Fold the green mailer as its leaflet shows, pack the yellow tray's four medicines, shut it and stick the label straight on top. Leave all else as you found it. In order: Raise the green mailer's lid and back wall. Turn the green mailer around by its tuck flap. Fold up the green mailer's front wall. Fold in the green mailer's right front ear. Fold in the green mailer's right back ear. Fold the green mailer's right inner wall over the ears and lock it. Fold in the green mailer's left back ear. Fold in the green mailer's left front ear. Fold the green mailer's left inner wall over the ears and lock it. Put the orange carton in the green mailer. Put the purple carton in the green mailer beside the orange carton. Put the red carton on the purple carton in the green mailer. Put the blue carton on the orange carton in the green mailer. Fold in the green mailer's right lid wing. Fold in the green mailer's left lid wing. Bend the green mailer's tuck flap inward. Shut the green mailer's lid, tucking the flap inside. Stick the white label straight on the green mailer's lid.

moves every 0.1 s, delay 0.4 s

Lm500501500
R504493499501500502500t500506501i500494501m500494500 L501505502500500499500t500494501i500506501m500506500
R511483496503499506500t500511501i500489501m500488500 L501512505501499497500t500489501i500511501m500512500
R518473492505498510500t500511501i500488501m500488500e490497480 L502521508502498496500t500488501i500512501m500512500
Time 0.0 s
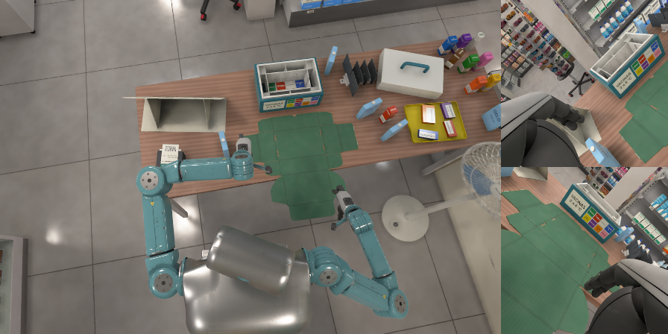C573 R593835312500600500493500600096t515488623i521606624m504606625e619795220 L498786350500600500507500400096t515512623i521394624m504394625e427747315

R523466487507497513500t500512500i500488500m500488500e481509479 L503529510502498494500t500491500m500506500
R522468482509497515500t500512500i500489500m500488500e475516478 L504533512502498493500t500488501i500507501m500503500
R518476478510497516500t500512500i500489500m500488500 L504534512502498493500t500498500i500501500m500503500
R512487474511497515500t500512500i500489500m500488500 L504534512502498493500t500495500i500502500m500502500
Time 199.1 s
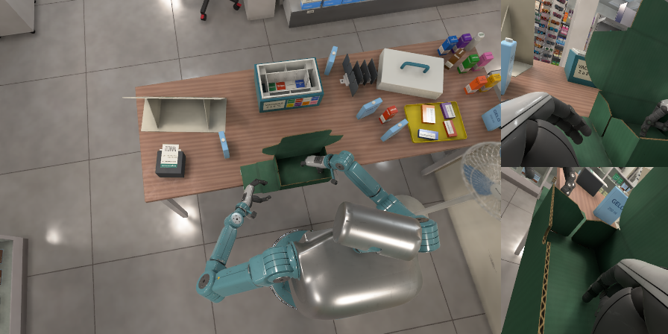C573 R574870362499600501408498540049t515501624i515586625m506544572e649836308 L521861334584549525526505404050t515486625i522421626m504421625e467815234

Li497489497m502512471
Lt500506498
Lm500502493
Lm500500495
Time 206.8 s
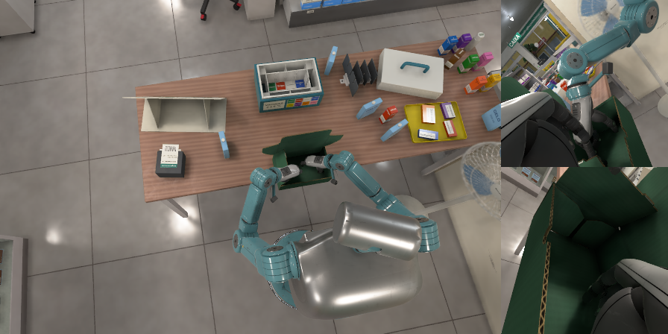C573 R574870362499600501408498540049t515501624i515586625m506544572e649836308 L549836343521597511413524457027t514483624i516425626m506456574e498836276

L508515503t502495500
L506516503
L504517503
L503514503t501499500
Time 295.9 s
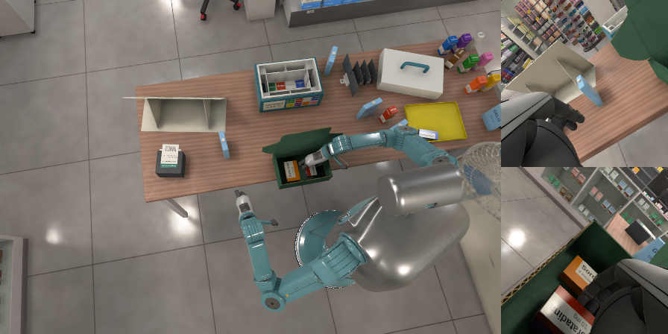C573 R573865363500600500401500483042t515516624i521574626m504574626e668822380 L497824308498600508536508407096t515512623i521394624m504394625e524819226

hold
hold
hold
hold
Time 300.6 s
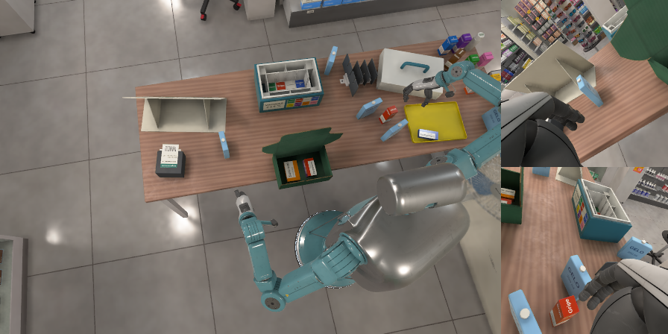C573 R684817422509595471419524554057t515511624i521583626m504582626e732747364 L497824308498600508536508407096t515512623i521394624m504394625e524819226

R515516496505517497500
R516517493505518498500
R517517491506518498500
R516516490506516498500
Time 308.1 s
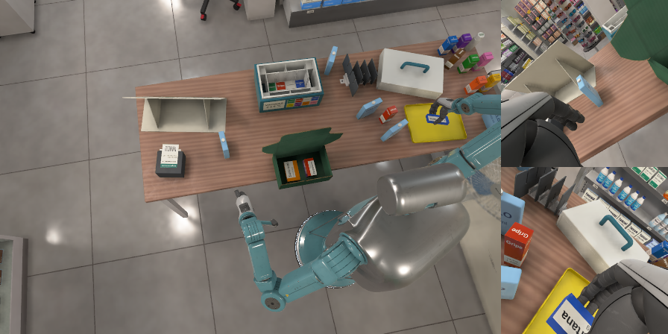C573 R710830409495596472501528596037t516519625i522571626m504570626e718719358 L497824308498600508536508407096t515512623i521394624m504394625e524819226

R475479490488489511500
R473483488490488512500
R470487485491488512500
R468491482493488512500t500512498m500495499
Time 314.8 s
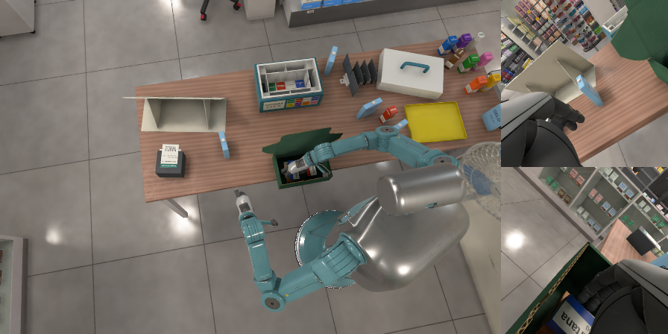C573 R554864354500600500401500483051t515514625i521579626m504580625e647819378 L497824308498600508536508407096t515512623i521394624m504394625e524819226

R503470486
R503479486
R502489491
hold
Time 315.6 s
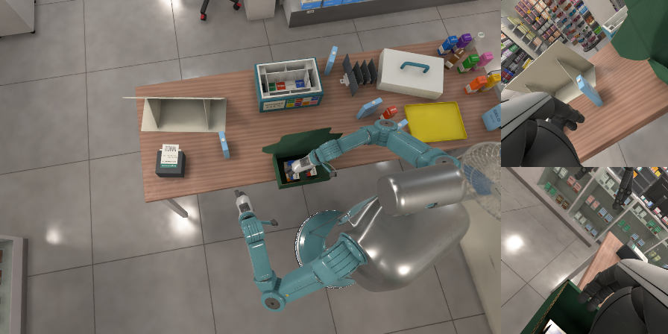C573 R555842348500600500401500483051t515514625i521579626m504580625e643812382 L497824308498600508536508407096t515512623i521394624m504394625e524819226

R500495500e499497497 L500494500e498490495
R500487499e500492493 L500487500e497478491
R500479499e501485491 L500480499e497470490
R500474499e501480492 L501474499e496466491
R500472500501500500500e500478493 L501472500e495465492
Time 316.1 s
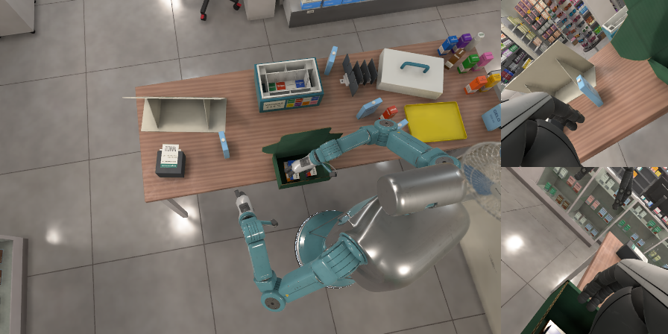C573 R555842348500600500401500483051t515514625i521579626m504580625e642812382 L497823308498600508536508407096t515512623i521394624m504394625e524819226

R500475500e501479493 L500474500e496468494
R500478500e502480494 L499478500e498471494
R500480500e502480494 L499480500e499472495
R500480500e502480494 L500480500e499472495
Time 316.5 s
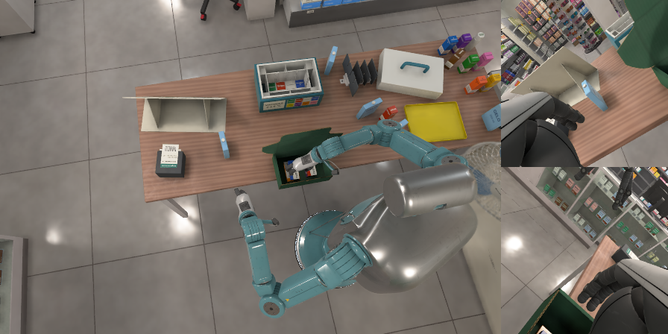C573 R555832348500600500401500483051t515514625i521579626m504580625e643806380 L497814308498600508536508407096t515512623i521394624m504394625e522807222

R500480500e502481493 L500480501e499471494
R500484500499500500500e503483492 L500484501e500472494
R499491500e502489493 L500491500e501479494
Re501497496 L500498500e500489495
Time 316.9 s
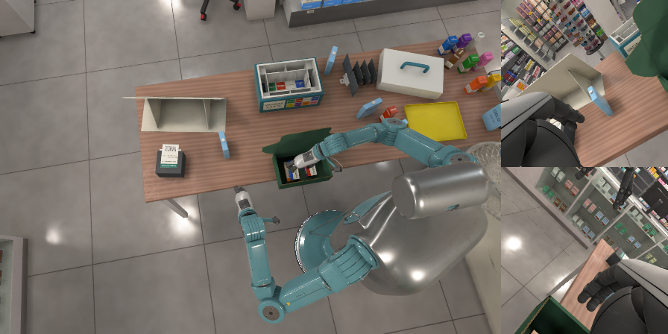C573 R555822348500600501401500483051t515514625i521579626m504580625e643797377 L497804308498600508536508407096t515512623i521394624m504394625e521794220

hold
R500500501
hold
hold
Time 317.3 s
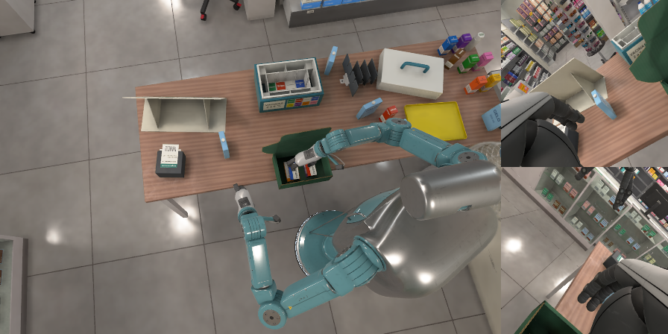C573 R555816348500600500401500483051t515514625i521579626m504580625e644790374 L497798308498600508536508407096t515512623i521394624m504394625e521782218

B499503496
R500500500 B498512486
B497525471
B496538456
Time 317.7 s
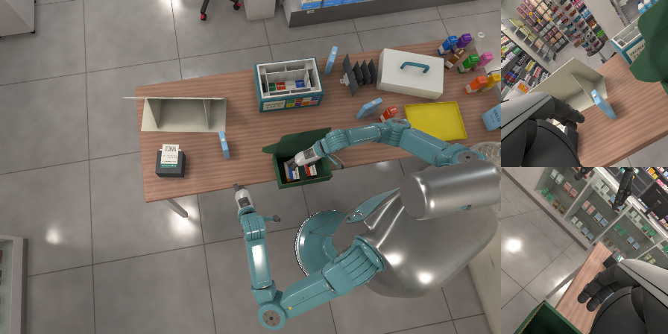C573 R555817348500600500401500483051t515514625i521579626m504580625e644790373 L497799308498600508536508407096t515512623i521394624m504394625e520782217

B495548445
B495555436
B495559431
B495559430
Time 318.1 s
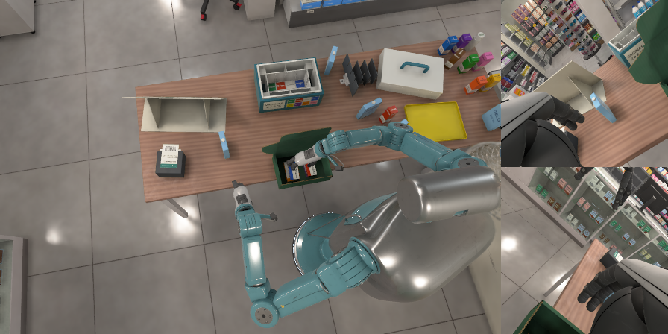C573 R554817348500600500401500490051t515514625i521579626m504580625e645790369 L494798311498600508531508405096t515512623i521394624m504394625e514782219

B495557433
B495552439
B495543449
B496533461
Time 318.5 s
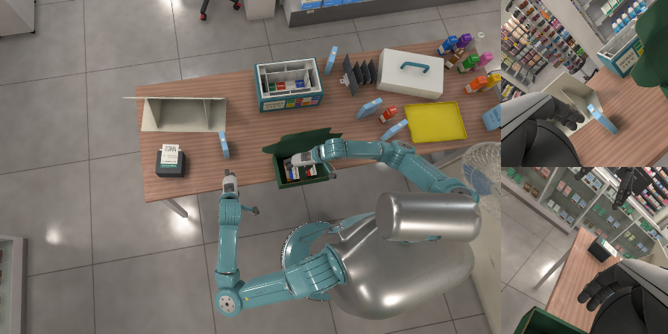C573 R550817346500600500400500509051t515514625i521579626m504580625e644790350 L484799322500600508511508401096t515512623i521394624m504394625e487781227

B498521475
B499508489
hold
hold
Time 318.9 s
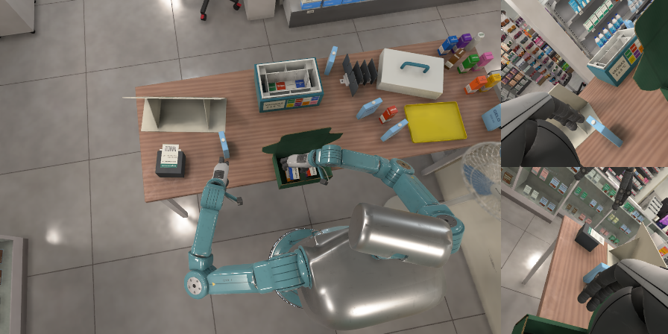C573 R547817345500600500404500527051t515514625i521579626m504580625e639790332 L477799333501600508494508401096t515512623i521394624m504394625e462781240

hold
hold
L499500500
hold
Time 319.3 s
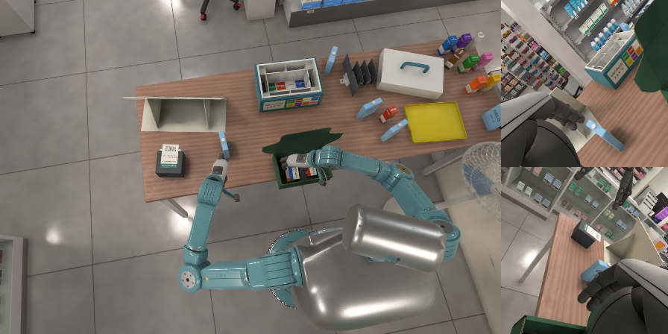C573 R547817345500600500404500530051t515514625i521579626m504580625e638790327 L477799336501600508491508401096t515512623i521394624m504394625e457782244

hold
hold
R504492507500496500500t500502500i500499500 L508506500500499499500t500498501i500502501m500503500
R511485514500491500500m500499500 L518512501500498499500t500492501i500508501m500508500
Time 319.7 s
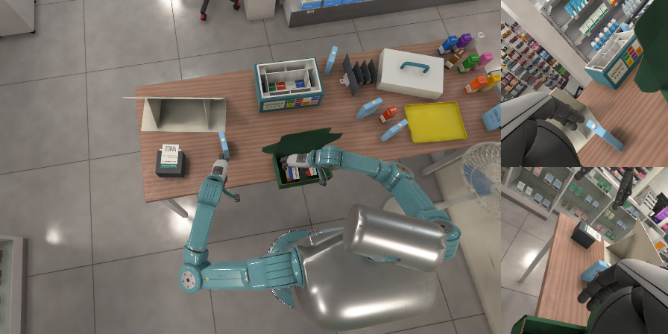C573 R547817345500600500404500530051t515514625i521579626m504580625e638790328 L477799335502600508491508401096t515512623i521394624m504394625e457782244

R519479521500486500500t500501500 L527518501500497498500t500489501i500511501m500512500
R524477525499483501500 L533521501500497498500t500487501i500513500m500512500
R528479525500482501500 L536524501500497498500i500511500m500512500
R531484524501481501500 L537524501500496497500t500494500i500512500m500512500
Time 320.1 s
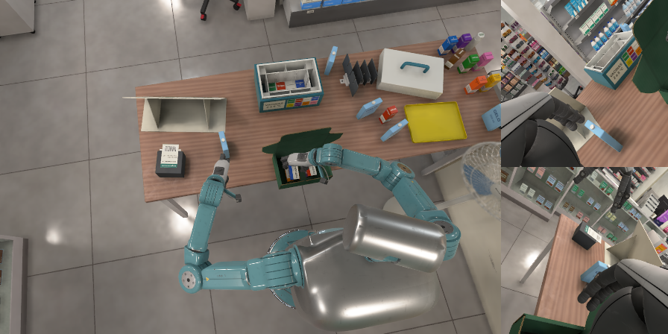C573 R548814347500600500403500526050t515515625i521579626m504580625e638789328 L479800335502600508492508401096t515511623i521396625m504395625e457782244

R533489522502481502500 L537524501500496497500i500512500m500512500
R534493521502481502500 L536524501500496497500t500498498i500512500m500512500
R534497519503482502500 L536524501500497498500t500493499i500512500m500512500
R533500518503482502500 L536524501500497498500t500488500i500512500m500512500
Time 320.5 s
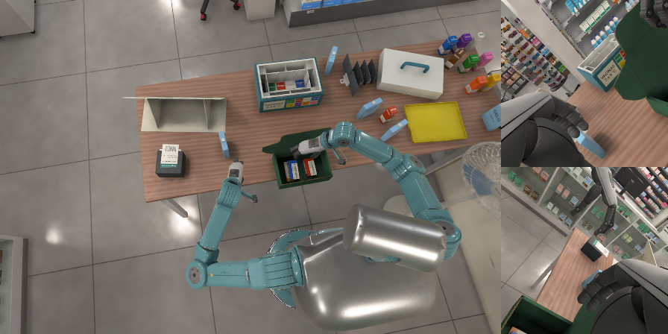C573 R559806357499600500400499501048t515515625i521578626m504579625e645782333 L493810336505600508497508400070t515497627i521412625m504411625e462789245

R533502518503482502500 L536524501500496497500t500488500i500511500m500511500
R531504517504481502500 L536524500500496497500t500488500i500506500m500505500
R529506517505482503500 L536525500500496498500t500489500i500503500m500504500
R527508516505482503500 L536525501500496498500t500489500
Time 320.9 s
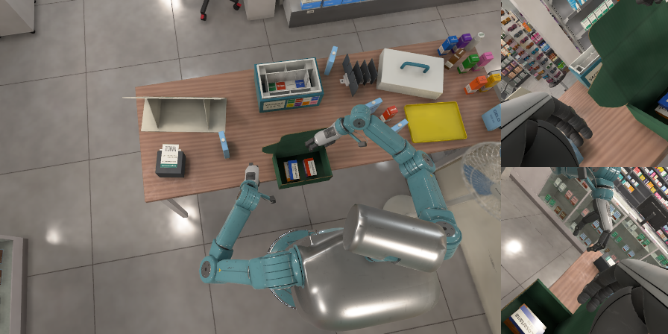C573 R573803365495600503404496474048t515515625i521578626m504579625e652778335 L509820336508599508502508400050t515492624i521427626m504426625e471799248

R525510515505482502500 L537524501500497497500t500497499i500504499m500503499
R523511515506482502500 L536524501500497497500t501486497i499511497m500506498
R520511514507482503500 L536524501500496498500t500497500i500499500m501500500
R517511514507483502500 L535523501500496498500t501492499i500503499m500502500
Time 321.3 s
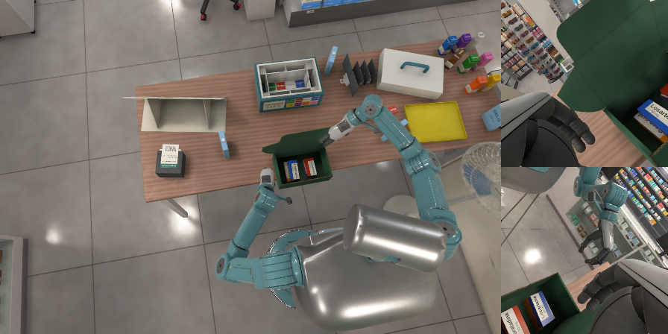C573 R586805373490599506414494449048t515515625i521578626m504579625e656775335 L524830336511599509509508401028t515477624i521435626m504434625e484809249

R512510512505486501500 L530520500500497498500t499503501i501494501m500497501
R508508509504489501500 L522515500501498498500
L511508500i500496501
R501502501 L504502500
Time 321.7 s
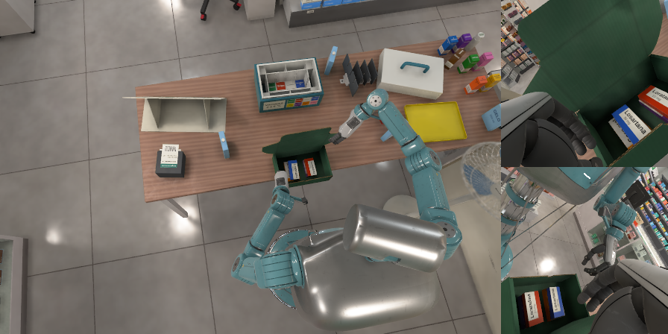C573 R595810379483598511431496428048t515515625i521578626m504579625e656773336 L540841337514599509514507401015t516468623i521440624m504438625e498815248

hold
R500500500500500500500
hold
hold
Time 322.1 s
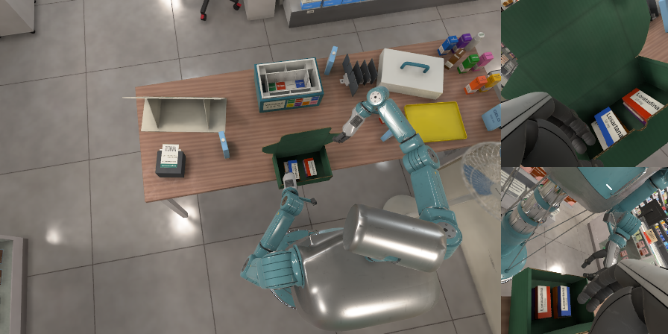C573 R598812382480597513441499419048t515515625i521578626m504579625e653771337 L548846337516598510517507402019t515470624i521436625m504436625e506817247

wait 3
L501505500
L501510501
L502515502
L503518502
L504521502
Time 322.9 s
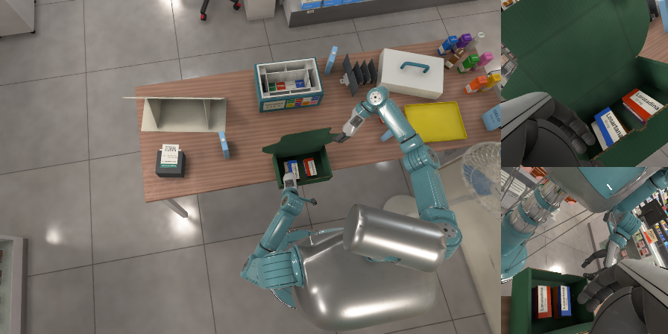C573 R598812382480597514441499419048t515515625i521578626m504579625e653771337 L548846337516598510517508402020t515471624i521436625m504436625e506817247

L505524502
L505527503
L505527503
L504523503
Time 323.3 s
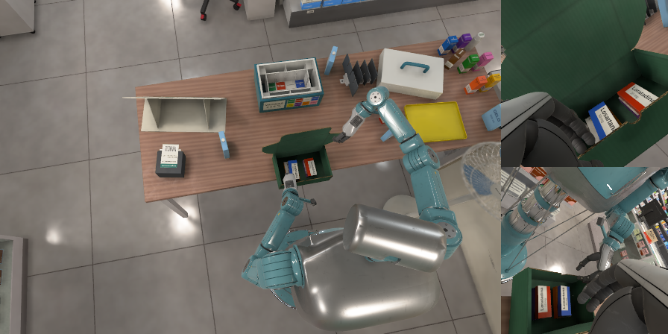C573 R598812382480597514441499420048t515515625i521578626m504579625e653771337 L549853337516598510517507402020t515471624i521436625m504435625e507818246

L503518502
L502510501
hold
hold
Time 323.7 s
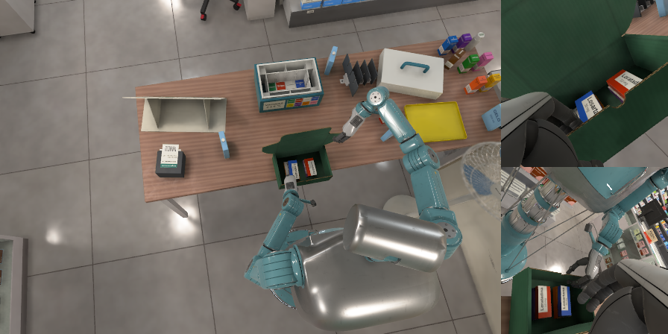C573 R598812382480597514441499420048t515515625i521578626m504579625e653771337 L551864338516598510517507402020t515471624i521436625m504435625e510818246

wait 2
Lt500498500i500502500m500503500
Lt500496500i500505500m500505500
Lm500505500
Lt500497500i500505500m500505500
Lt500497500i500505500m500505500
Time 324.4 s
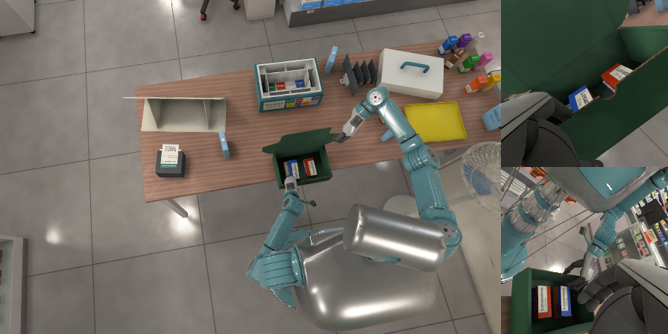C573 R598812382480597514441499420048t515515625i521578626m504579625e653771337 L552868339516598510517507402020t515471624i521436625m504435625e511818246

Li500505500m500505500
Lt500497501i500506500m500506500
Lt500497501i500506500m500506500
Lt500496500
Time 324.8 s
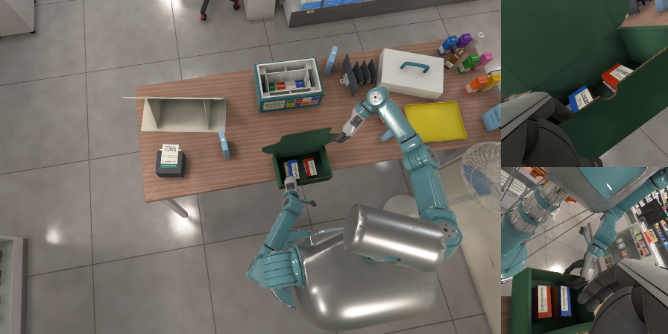C573 R598812382480597514441499420048t515515625i521578626m504579625e653771337 L552867339516598510517507402011t515467624i521440625m504441625e511818246

Lt500494499i500504499m500500499
Lt500496499m500502499
Lt500493498i499506498m500503499
Lt501489496i499508497m500505498
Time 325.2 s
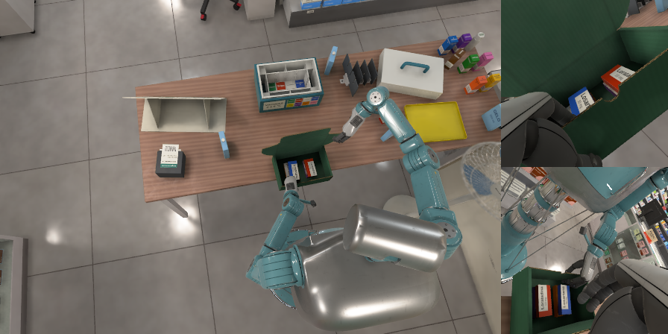C573 R598812382480597514441499420048t515515625i521578626m504579625e653771337 L552867339516598510517508402002t515464625i521446626m504447626e511818246

Li499509497
Lt501489496
Li499508497m501504498
hold
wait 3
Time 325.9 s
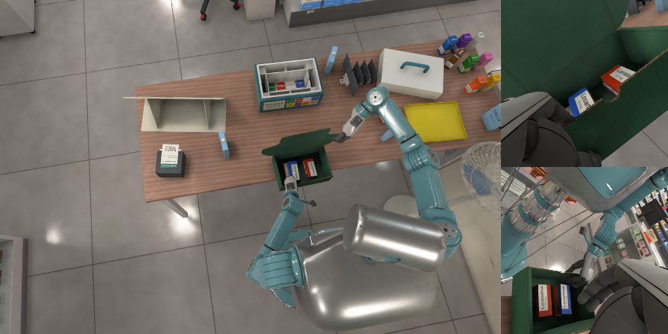C573 R598812382480597514441499420048t515515625i521578626m504579625e653771337 L552867339516598510517507402000t515462624i521449626m504449625e511818246

B505500500
B517500500
B530500500
B536500500
B531500500
B517500500
R500498497 L500500498500500500500
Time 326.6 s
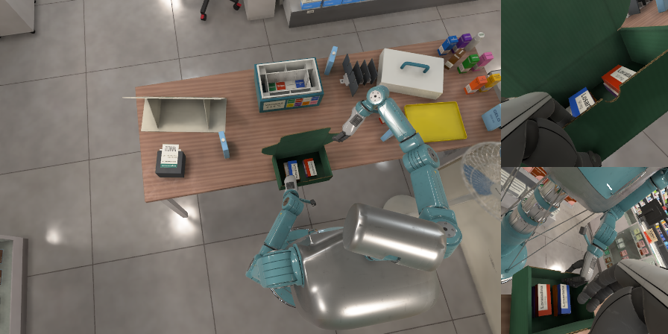C573 R598812384480597514441499419048t515515625i521578626m504579625e653771340 L551867341516598511517508402000t515462624i521449626m504449625e511818249

hold
L500500499
hold
hold
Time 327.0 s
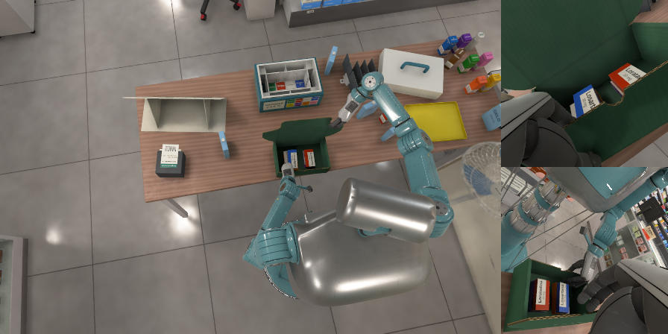C573 R595813398480597513441499420048t515515625i521578626m504579625e650771353 L549868355516598510517507402000t515463624i521450625m504448625e509818262

hold
L500502500
L500504500
L500506500
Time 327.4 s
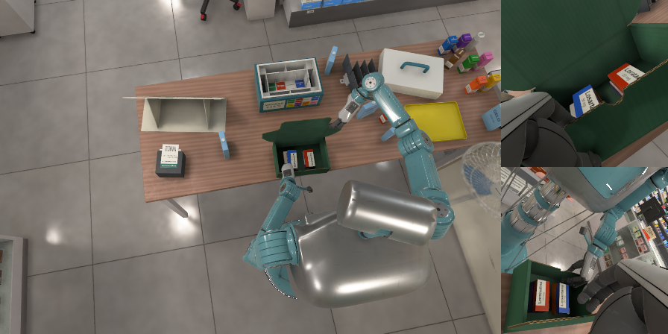C573 R595812397480597514441499419048t515515625i521578626m504579625e650771352 L549867354516598510517507402000t515462624i521450625m504448626e509818261

L500509500e495499503
L500511500e493499505
L500514499i500505498e494499505
L499515499i500506498
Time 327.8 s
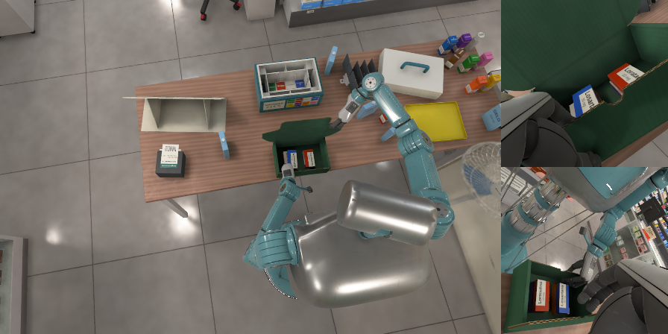C573 R595812397480597514441499419048t515515625i521578626m504579625e650771352 L549868354516598510517507402000t515462624i521450625m504448625e509818261

L499517499
hold
hold
hold
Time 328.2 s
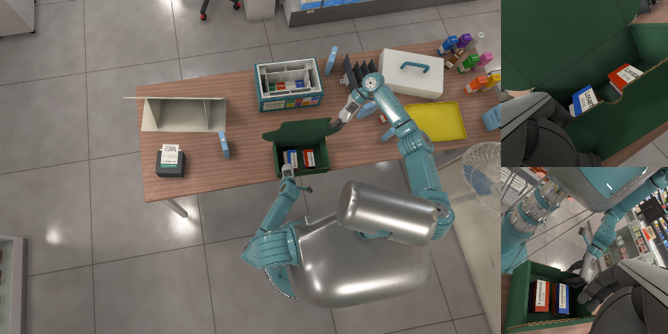C573 R595812397480597514441499420048t515515625i521578626m504579625e650771352 L549868354516598511517509402000t514463624i521451625m504450625e506818263

hold
R500508501500501500500
R500516500500502500500
R500523499500503500500
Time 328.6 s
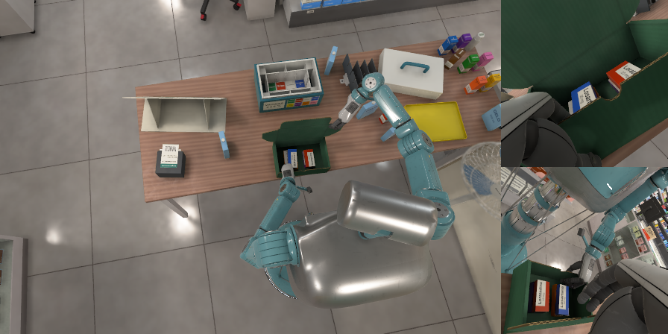C573 R595812397480597514441499420048t515515625i521578626m504579625e650771352 L549869354516598511517508402000t515463624i522451625m504450624e506818263

R500526500500503500500
R500528499500503500500
R500527499500504500500
R499520499501510500500
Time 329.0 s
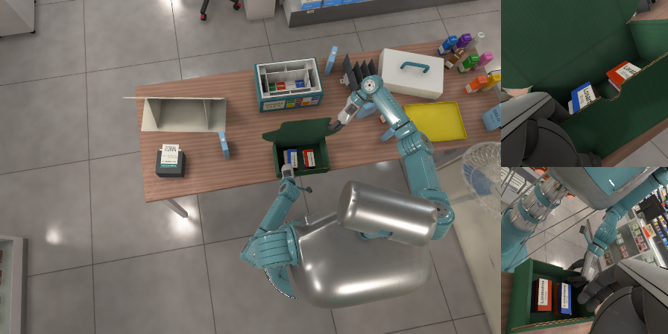C573 R595816396481597514439499421048t515515625i521578626m504579625e651773352 L549869354516598511517508402000t515463624i522451625m504450624e506818263

R498511499502515501500
R498504498502518502500
R498501498502518502500
R497500498502518502500
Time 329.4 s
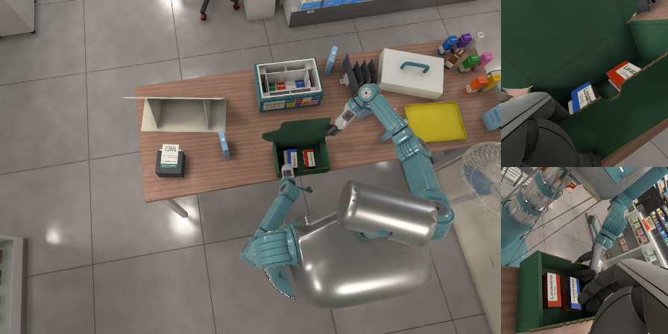C573 R595828396482597515434499425048t515515625i521578626m504579625e651778349 L549869354516598511517508402000t515463624i522451625m504450624e506818263

R497501498502519501500
R497501498502519501500
R497501497501519501500
R497501497501519501500
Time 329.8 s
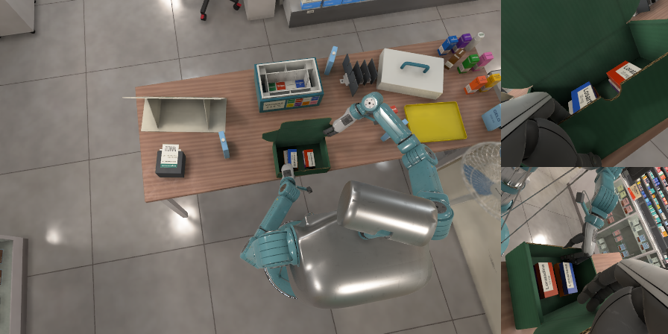C573 R595829395485596523417500444048t515515625i521578626m504579625e659784343 L549869354516598511517508402000t515463624i522451625m504450624e506818263

R497501496500519501500e513504490
R496501496500519501500
R496501496500519500500
R495501494500519500500t502501499
